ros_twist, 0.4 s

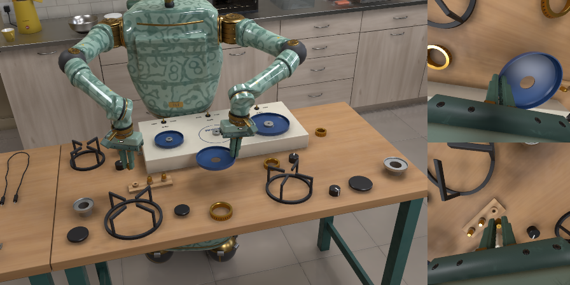R 573 -127 100, 0 0 -100, -24 -97 0, 13. L 510 228 93, 4 -12 -99, 28 -95 13, 4. Base. Camera 1799 192 947, -85 -2 -53, 0 100 -4

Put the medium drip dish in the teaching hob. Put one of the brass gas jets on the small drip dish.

right_twist: {linear: {x: -0.064, y: -0.174, z: 0.093}, angular: {x: 0.00, y: 0.00, z: 0.00}}
right_gripper: {position: 0.000}
left_twist: {linear: {x: -0.131, y: -0.039, z: 0.051}, angular: {x: 0.01, y: -0.01, z: -0.64}}
left_gripper: {position: 0.000}
cmd_vel: {linear: {x: 0.000, y: 0.000}, angular: {z: 0.000}}
